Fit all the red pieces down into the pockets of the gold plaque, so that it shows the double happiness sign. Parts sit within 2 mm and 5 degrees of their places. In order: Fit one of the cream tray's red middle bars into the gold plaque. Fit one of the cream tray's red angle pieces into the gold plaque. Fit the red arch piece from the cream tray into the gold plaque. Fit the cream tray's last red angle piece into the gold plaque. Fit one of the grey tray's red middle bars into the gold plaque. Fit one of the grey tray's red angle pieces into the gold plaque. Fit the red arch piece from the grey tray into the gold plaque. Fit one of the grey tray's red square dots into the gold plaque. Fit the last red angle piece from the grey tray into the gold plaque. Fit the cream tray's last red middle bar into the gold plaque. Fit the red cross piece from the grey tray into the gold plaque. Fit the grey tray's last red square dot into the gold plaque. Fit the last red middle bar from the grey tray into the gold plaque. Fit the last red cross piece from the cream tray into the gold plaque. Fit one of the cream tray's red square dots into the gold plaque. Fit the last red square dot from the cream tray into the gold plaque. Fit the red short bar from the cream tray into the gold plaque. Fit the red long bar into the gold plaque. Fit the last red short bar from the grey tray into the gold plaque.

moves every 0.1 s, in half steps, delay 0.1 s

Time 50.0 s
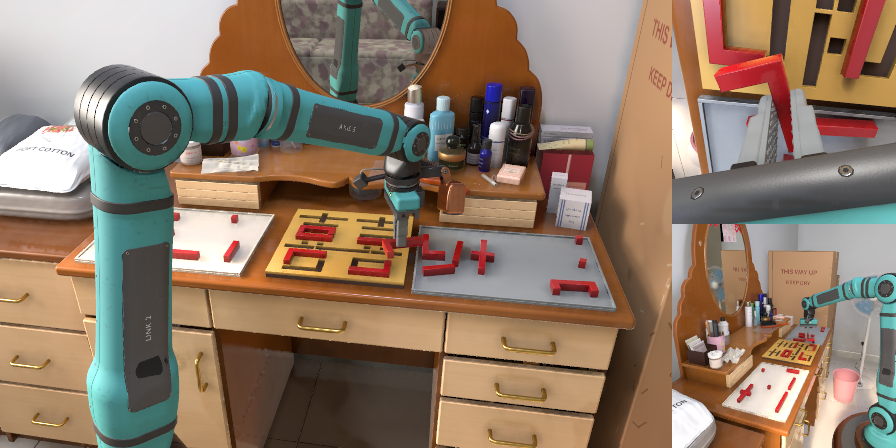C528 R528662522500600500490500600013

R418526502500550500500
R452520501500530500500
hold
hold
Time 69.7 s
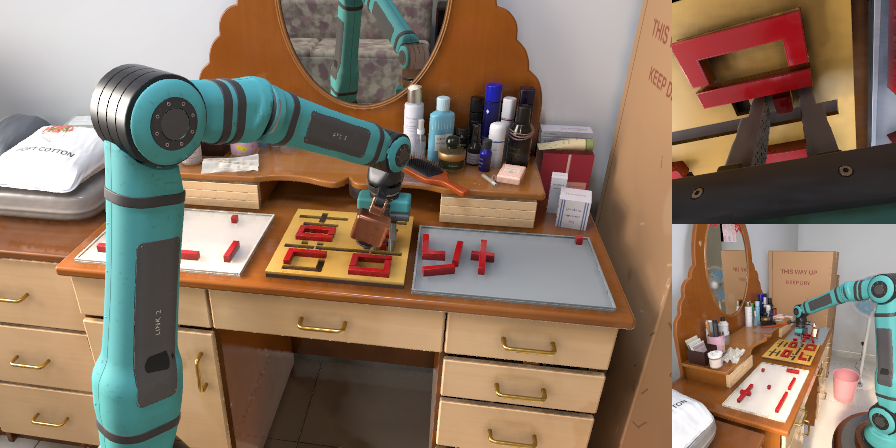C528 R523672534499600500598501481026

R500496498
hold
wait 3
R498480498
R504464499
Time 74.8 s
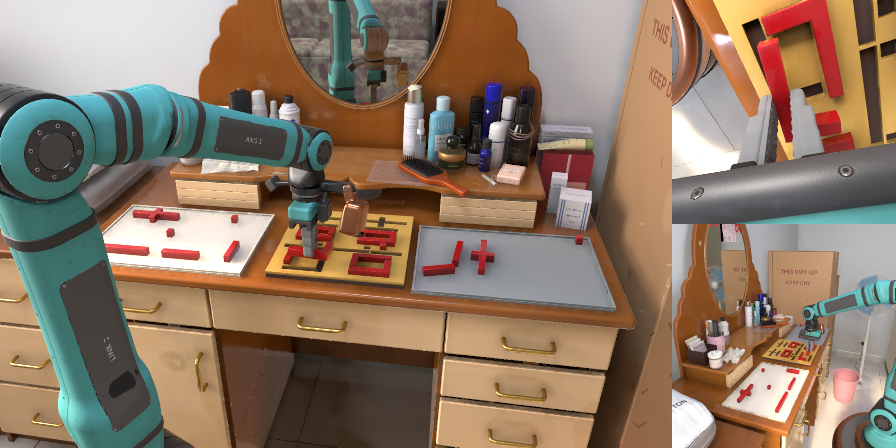C528 R482664516500600500525500597013

hold
hold
hold
R500508498
R499518496
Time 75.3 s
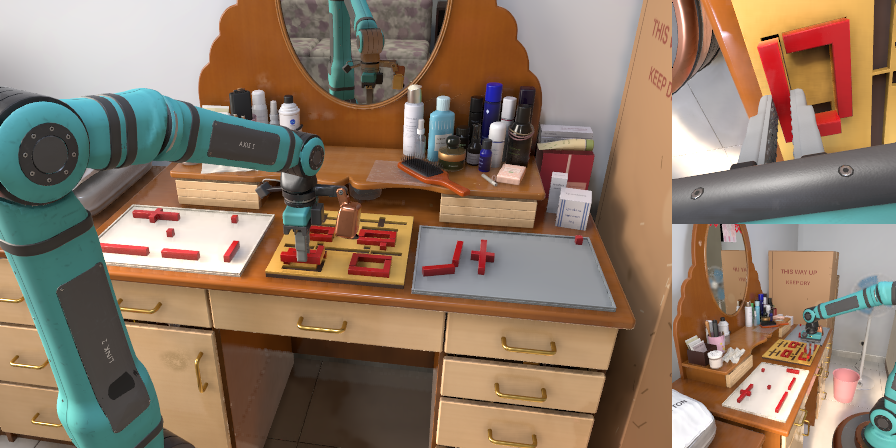C528 R480666515500600500518500598013

R499524496
R500524498
R500522498
R500520500
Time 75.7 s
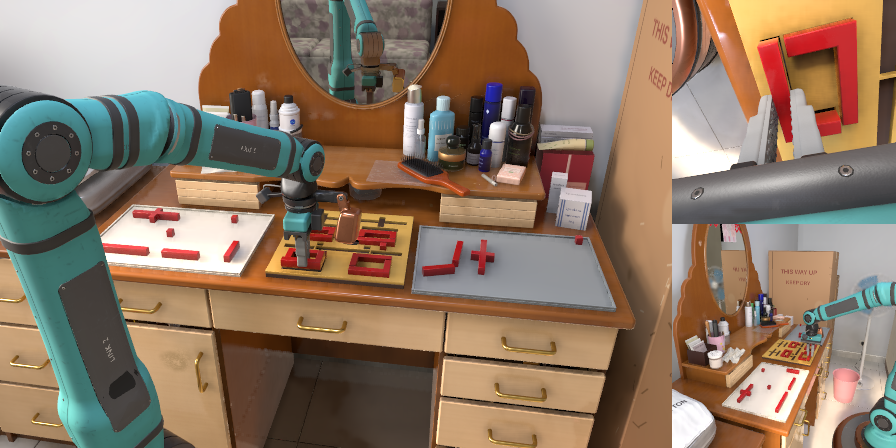C528 R480669515500600500518500598013

hold
R498506498
hold
hold
R498502498500500500513
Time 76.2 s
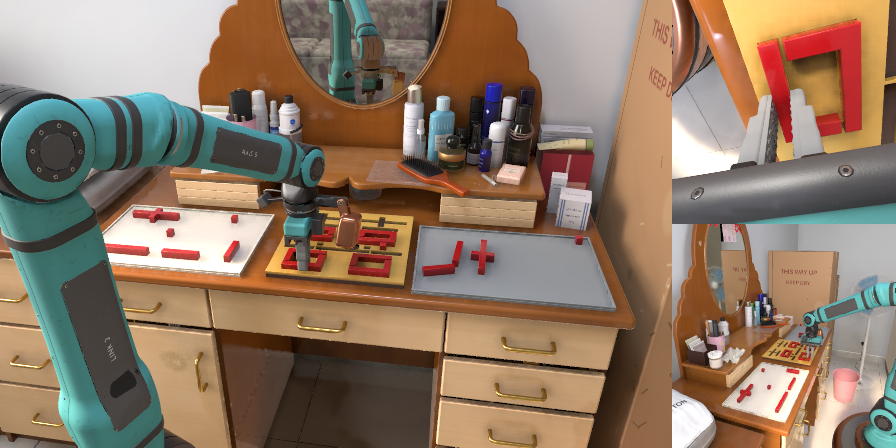C528 R480672515500600500518500598013

R498500498
R498498498
hold
hold
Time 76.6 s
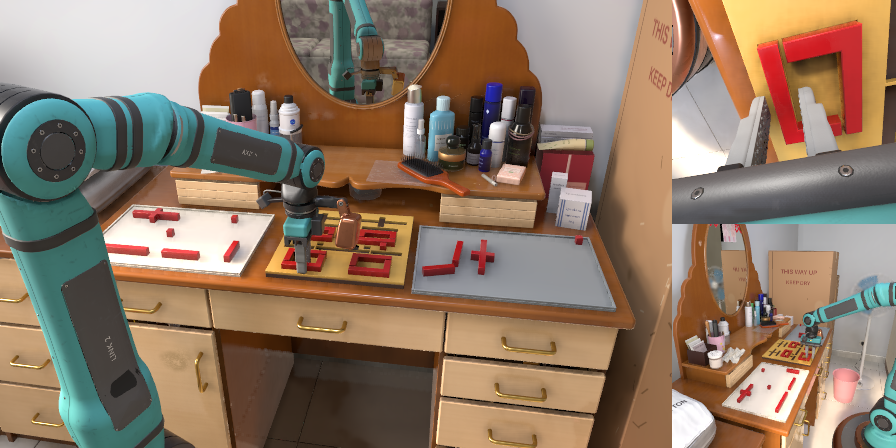C528 R480672515500600500518500598026

hold
R500498498
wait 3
R500480498
R494464499
R471448506
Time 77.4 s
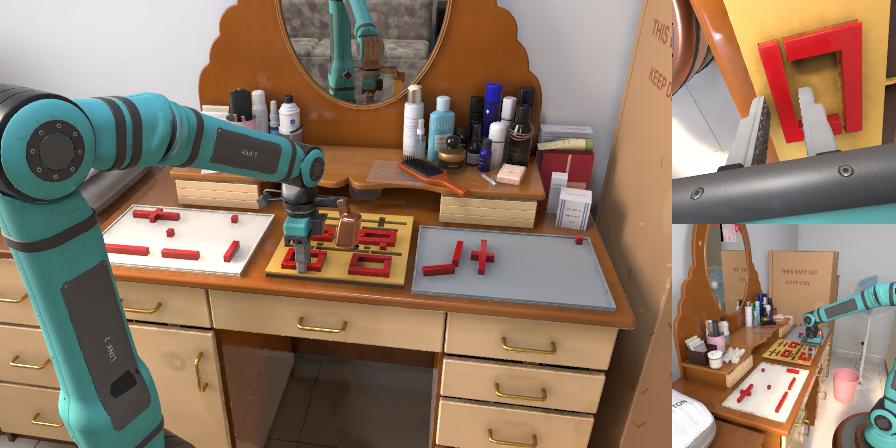C528 R480671515500600500518500598026

R440446515
R407456524
R387470529
R376484532
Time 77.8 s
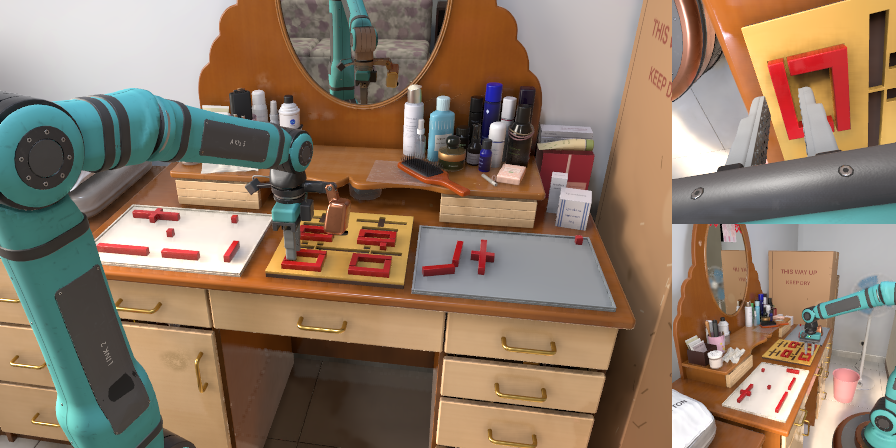C528 R473664517501600500518500598026

R372492532
R370498533
R369500531
R370500531
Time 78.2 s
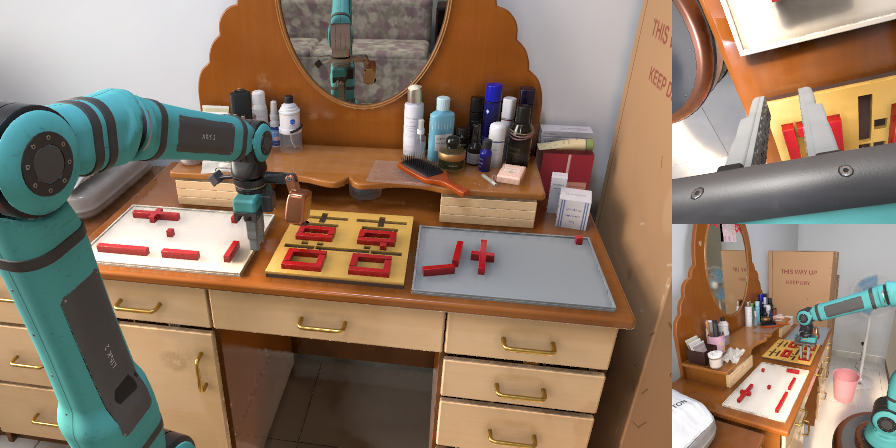C528 R453662523501600500518500598026

R370500531
R372500533500502502500
R372504533
R376512532
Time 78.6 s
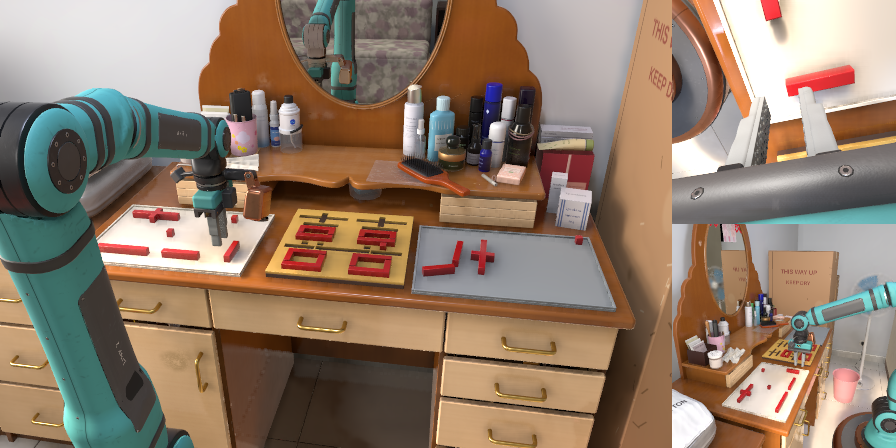C528 R432662528501600500519500598026

R383520529
R405528523
R432530516
R461524508
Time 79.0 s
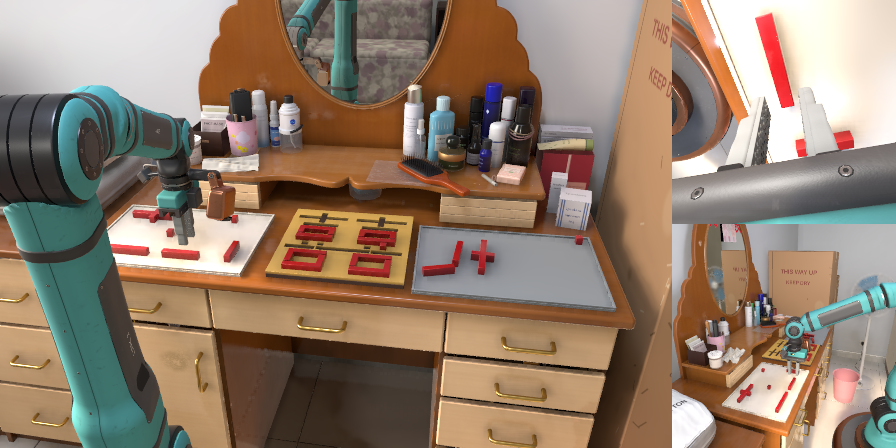C528 R413664533501600500519500598026

hold
hold
hold
hold
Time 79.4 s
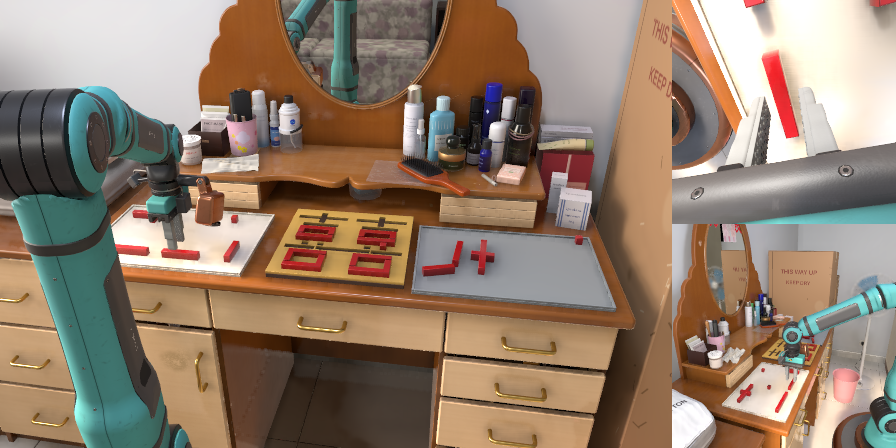C528 R408668534500600500519500598026

hold
hold
R502498500
hold
hold
R502498498
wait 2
R507502493
R510506490500498500500
R510514490
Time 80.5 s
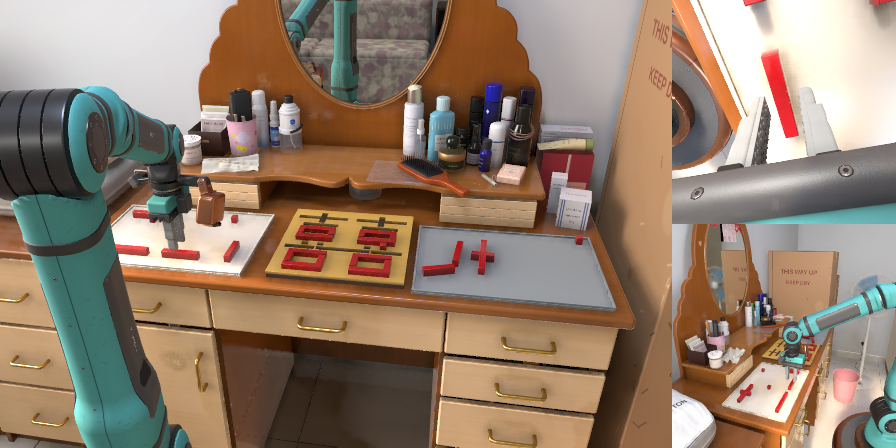C528 R408668534500600500519500598026

R507522495
R504524497
R500522500
R500514498
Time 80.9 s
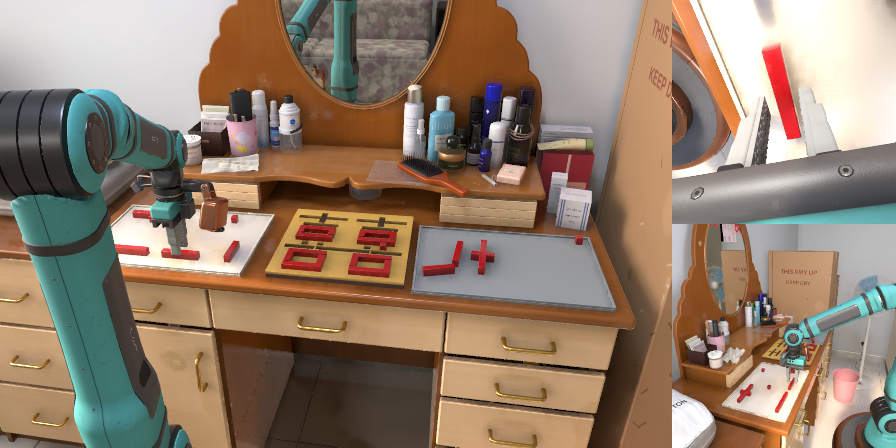C528 R410671533500600500518500598026

hold
hold
R500498498502500500474
hold
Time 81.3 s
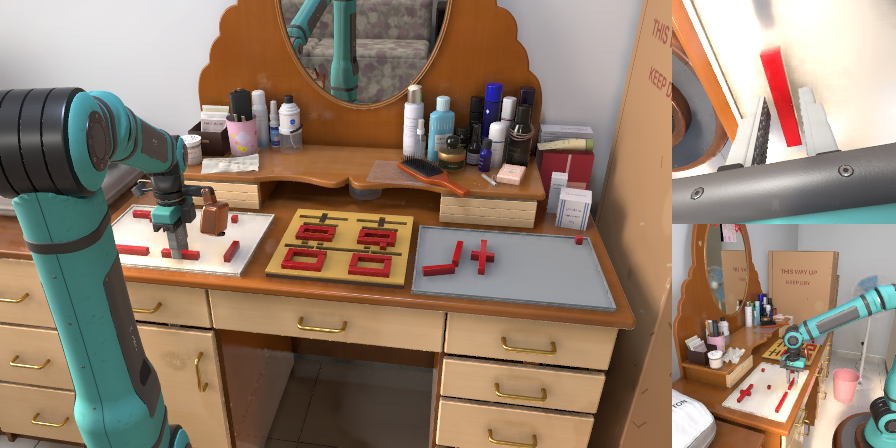C528 R410673533500600500518500598026

hold
hold
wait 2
R500476498
R506454499
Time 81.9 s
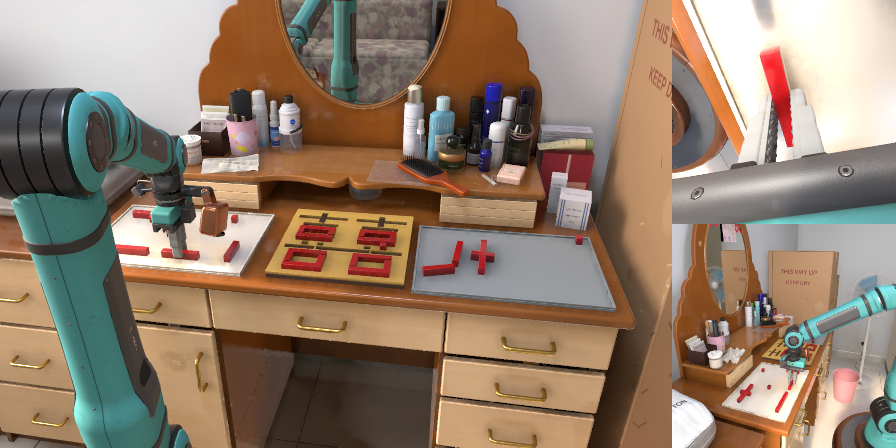C528 R410673533500600500518500598013

R532436506
R565434512
R599448520
R622466524
